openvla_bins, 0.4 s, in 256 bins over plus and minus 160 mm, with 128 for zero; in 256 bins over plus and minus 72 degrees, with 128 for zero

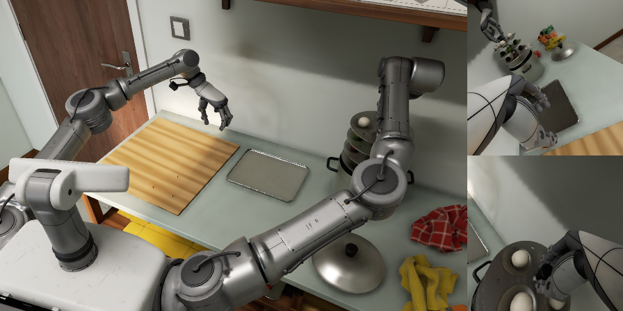R 453 -108 1078, 1 77 64, 9 -64 76, 15, tips 16 33 134, 25 66 135, 6 64 135, -11 47 60. L -68 -112 1256, 0 77 64, -92 -24 30, 45, tips 14 -20 134, 26 -82 135, 7 -82 135, -11 -43 71. Base. Camera 1768, -1 -77 -64

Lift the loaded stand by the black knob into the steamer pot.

128 128 128 128 128 128 0 128 128 128 128 128 128 128 128 128 128 128 128 128 128 128 128 128 128 112 128 128 128 128 128 128 128 128 128 128 128 128 128 128 128
